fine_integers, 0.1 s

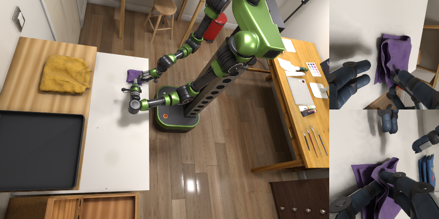R 490 87 838, 83 15 -53, 55 -8 83, 0, tips 0 -7 146, 12 3 146, -12 3 148. L 536 158 861, 0 -73 -68, -4 -68 73, 40, tips 0 29 146, 12 -28 147, -12 -27 146. Base. Camera 644 854 2041, -24 -40 -89, -97 3 25
49045,8750,83773,16595,16678,10641,0,0,-689,14553,1152,343,14644,-1152,331,14756,53610,15819,86110,23206,-514,200,3951,0,2900,14555,1152,-2774,14673,-1151,-2748,14641,0,0,0

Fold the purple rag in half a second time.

49052,8902,83547,16339,16806,10581,55,0,2376,12572,1152,-1911,13271,-1152,-2252,13213,54064,15820,86141,23642,-462,328,2752,0,2409,14555,1152,-2280,14673,-1151,-1869,14640,-6,-10,-2
